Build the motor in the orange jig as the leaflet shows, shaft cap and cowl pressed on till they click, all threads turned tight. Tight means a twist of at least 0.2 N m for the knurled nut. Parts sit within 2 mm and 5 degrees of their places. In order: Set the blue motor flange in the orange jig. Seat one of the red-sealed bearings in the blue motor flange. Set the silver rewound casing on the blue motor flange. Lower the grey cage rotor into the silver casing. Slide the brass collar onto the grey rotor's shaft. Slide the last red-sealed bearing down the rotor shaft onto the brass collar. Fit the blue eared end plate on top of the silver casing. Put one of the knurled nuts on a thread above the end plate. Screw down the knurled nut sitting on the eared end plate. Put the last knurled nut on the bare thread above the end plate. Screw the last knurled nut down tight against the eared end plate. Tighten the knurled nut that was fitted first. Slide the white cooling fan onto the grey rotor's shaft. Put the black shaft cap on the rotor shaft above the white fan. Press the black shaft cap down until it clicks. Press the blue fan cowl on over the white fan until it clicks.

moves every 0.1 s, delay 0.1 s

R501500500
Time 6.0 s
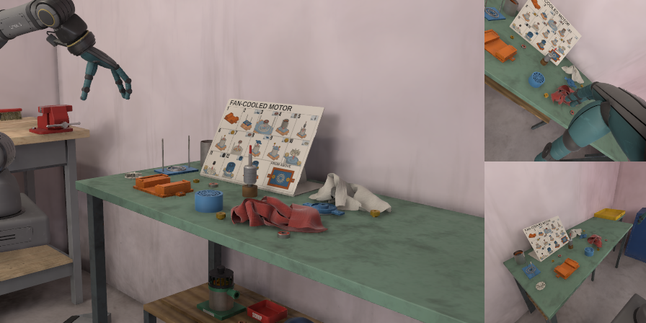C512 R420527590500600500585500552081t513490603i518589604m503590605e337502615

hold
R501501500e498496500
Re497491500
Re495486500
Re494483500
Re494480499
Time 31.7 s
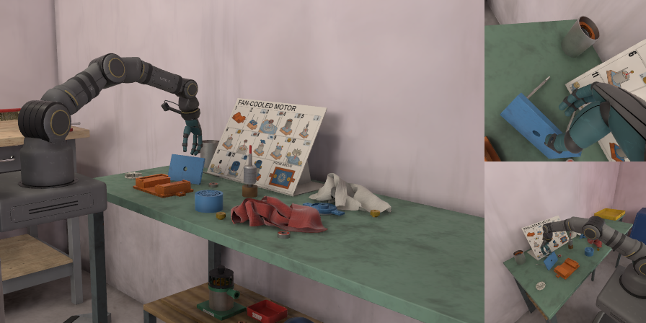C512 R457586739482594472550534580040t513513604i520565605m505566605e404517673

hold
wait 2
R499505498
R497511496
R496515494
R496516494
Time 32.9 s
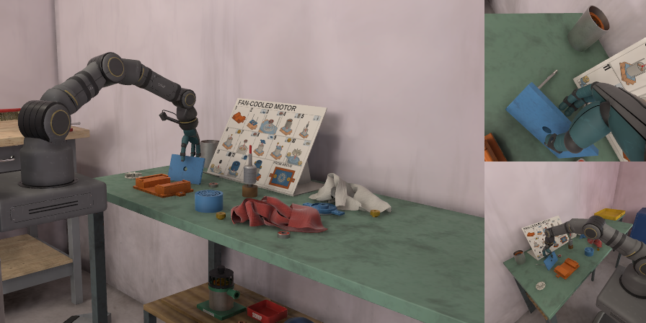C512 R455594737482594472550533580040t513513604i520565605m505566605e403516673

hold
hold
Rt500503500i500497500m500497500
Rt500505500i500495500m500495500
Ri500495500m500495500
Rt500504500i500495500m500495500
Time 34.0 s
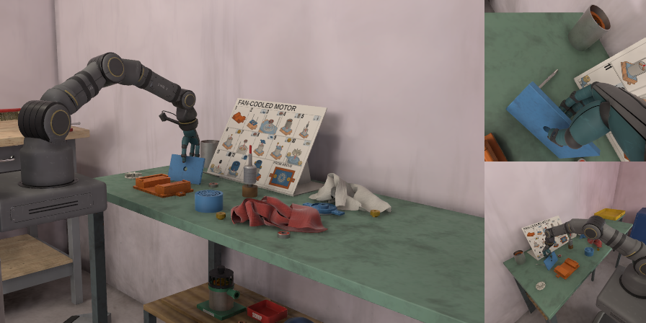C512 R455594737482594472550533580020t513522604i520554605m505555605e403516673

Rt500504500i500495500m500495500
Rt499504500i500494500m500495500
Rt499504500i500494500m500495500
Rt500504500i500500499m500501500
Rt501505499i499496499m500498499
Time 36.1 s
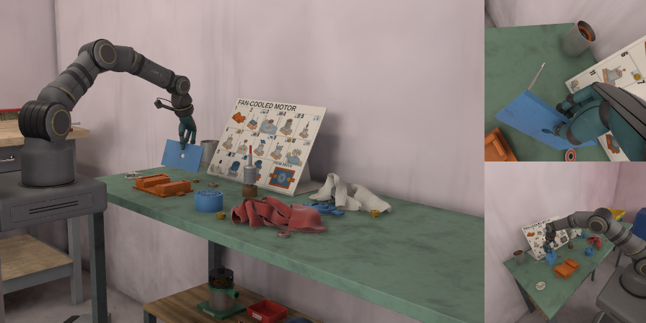C512 R452582734486596476554528580005t511529604i523544605m506549606e397505667

R488495477513506488500
R489498477513506488500
R489500477514506489500t508531484i493486492
R489500477514506489500
R489501478514506489500
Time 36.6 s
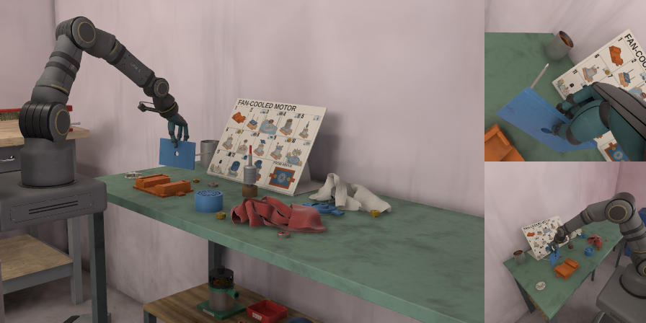C512 R448579725503600496563501577006t513528604i522544605m505548606e387491655

R489501478514506489500
R490501478515506489500i497484493m499485491
R490501478515506489500e494492484
R490502478515506490500t502530485e498494487
R490502478515506490500e499497491
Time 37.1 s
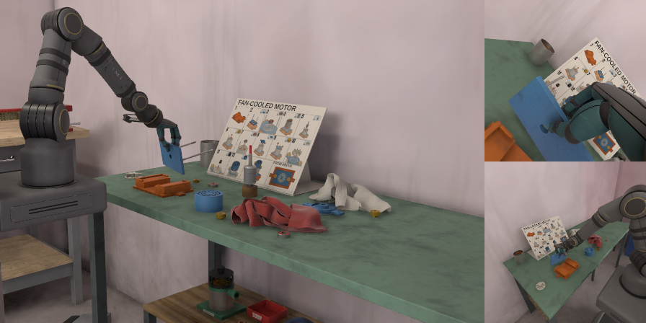C512 R443580717520597517568474569005t518529604i516546605m506546605e381486648

R490502478516505490500t497530485m498489494
R490502479516505490500
R491503480515505491500
R492505484513504493500
R495509489510503495500t497530485m498490494
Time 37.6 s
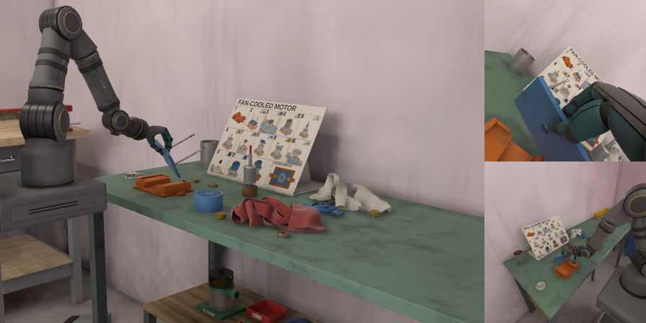C512 R439581708536586535567450554004t518528604i515546605m506544604e380486646

R497512493506502497500
R499510496503501498500
hold
hold
hold
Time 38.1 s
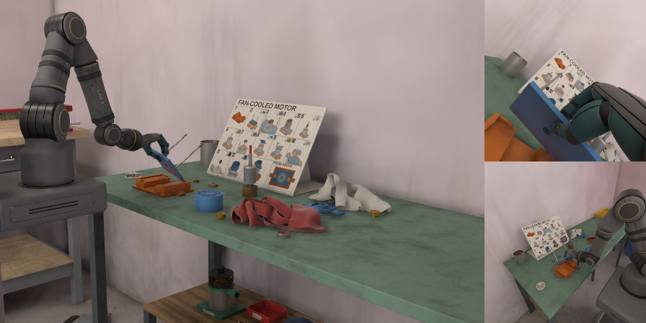C512 R438585705541581542566442547004t514528604i516545605m506543604e381489654

hold
R501499500t500531484
R503499502 B497500500
R505499504 B494500500
R507498505 B492500500
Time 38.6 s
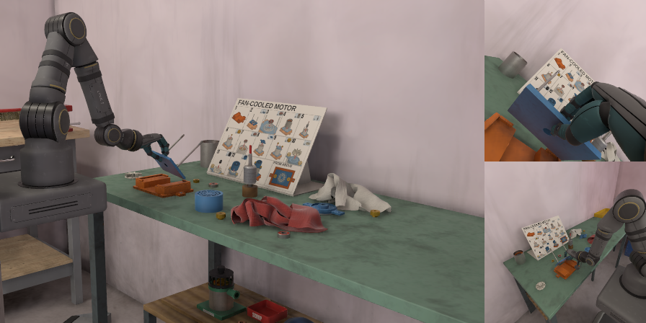C512 R438585705541581542566442547004t511527604i516544605m506543603e381490654

R509498507501500500500 B490500500
R511499509 B488500500
R512499510 B486500500
R513498511 B485500500
R514498511 B485500500
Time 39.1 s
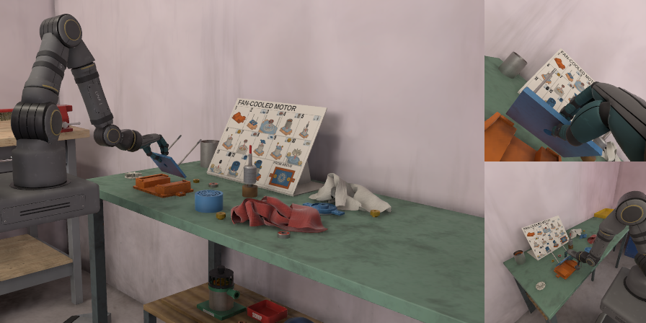C512 R437585705541581542566442547004t511527604i516544605m506543603e378491652

R514498511 B486500500
R513499511 B486500500
R512499510 B488500500
R510499508 B490500500
R509499507 B492500500
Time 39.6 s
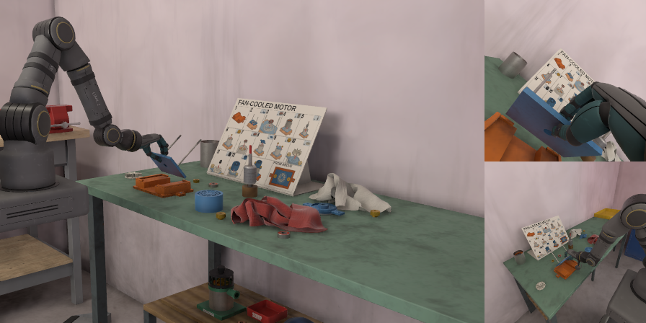C512 R437585705541581542566442547004t511527604i516544605m506543603e374493650

R506498505 B494500500
R503498502
R502499501
hold
hold
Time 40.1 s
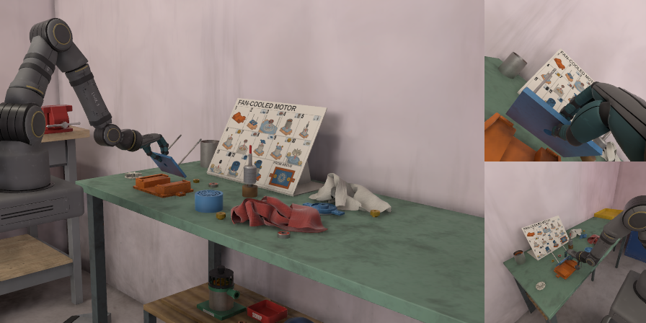C512 R438585705541581543566441547004t511527604i516544605m506543603e373494649

hold
R499501499500498500500
R498504499500496500500
R498507498500496500500
R499508499501497500500
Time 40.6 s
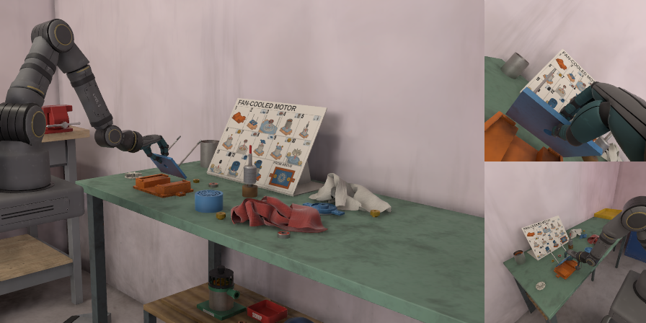C512 R437586705540581543565442549004t511527604i516544605m506543603e373494649

R500507499t504532484m498490494
R500507499
Rm499491495
Ri501485493m501494498
R501500499
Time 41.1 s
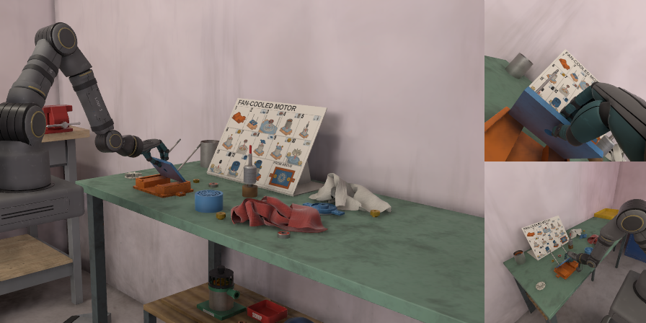C512 R437589705539580545564441550004t510527604i515544605m505543603e375497652

Rt504533483i500487494m499491495
Ri499493497m499491496
hold
hold
R501500500t504525489i498495498m499493497
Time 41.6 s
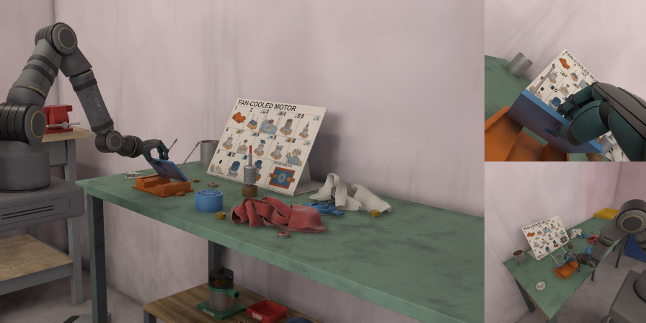C512 R437589705539580545564441550004t510528604i521545605m505544603e375497652

Rt501509497i499498499m500497499
Rt500499500i500500499m501500500
Rt500499500i500501500m501501500
R501499499500500500500t500499499i500502500m500503500
Rt500499499i500503500m500504500
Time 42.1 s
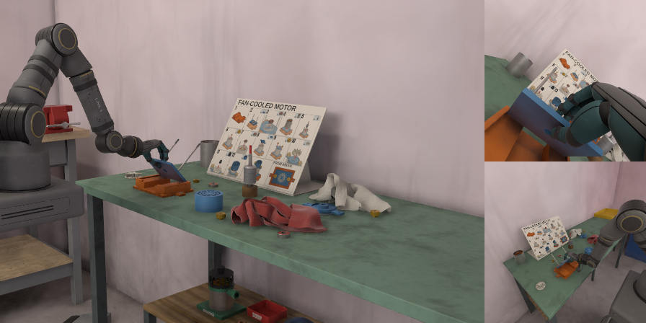C512 R437589705539580545564441550008t510525604i520546605m506544603e375497652

Rt500496499i501507500m500508501
Rt501491500i500512500m500516502
Rt502486500i500516500m500520502
Rt503484500i499515500m500516501
Rt503487500
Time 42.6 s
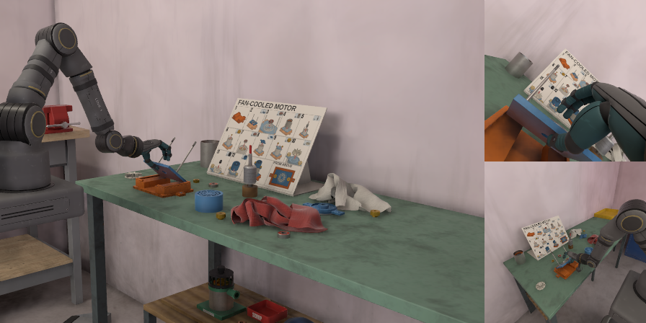C512 R437589705539581545564441550038t511511604i521561605m506563605e375497652

hold
Rt502498500
Rt501502500
R500499500t501504500
Rt500505500
